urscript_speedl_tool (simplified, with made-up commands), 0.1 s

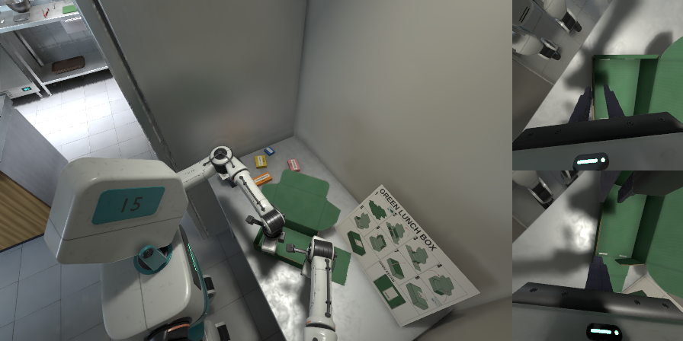R 153 950 299, -1 98 19, 40 -17 90, 0. L 23 966 370, 0 100 7, 28 -6 96, 30. Base. Camera 1066, -3 78 62, 100 4 0

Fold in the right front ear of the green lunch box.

right: speedl(in_tool([0.000, 0.000, 0.000, 0.00, 0.00, 0.00]), a=5)
right: rq_move(255)
left: speedl(in_tool([-0.019, -0.046, 0.183, -0.08, -0.06, 0.42]), a=5)
left: rq_move(224)
set_base([0.000, 0.000, 0.00])
